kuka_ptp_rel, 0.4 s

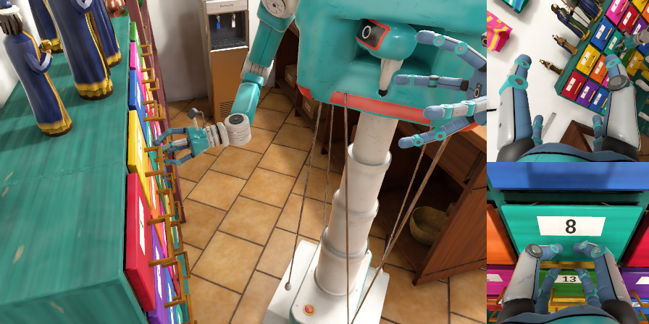R joints -24 27 -16 117 113 64 46, 331 -487 30, 68 -72 -11, -57 -44 -70, 27, tips 0 -20 123, 20 0 123, 0 21 123, -21 0 123. L joints 33 48 -23 139 -110 38 -96, 371 61 346, 34 -94 -7, -93 -32 -20, 126, tips 0 73 123, 73 0 123, 0 -73 123, -73 0 123. Torso joints 631. Camera 832 52 572, -66 -38 -65, -48 88 -3

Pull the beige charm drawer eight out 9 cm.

R: GRIP(14.2)
R: SET_thumb({thumb_x 0.0, thumb_y 6.0, thumb_z 0.0})
R: SET_index({index_x -7.2, index_y 0.0, index_z 0.2})
R: SET_middle({middle_x 0.0, middle_y -5.9, middle_z 0.1})
R: SET_ring({ring_x 5.9, ring_y 0.0, ring_z 0.1})
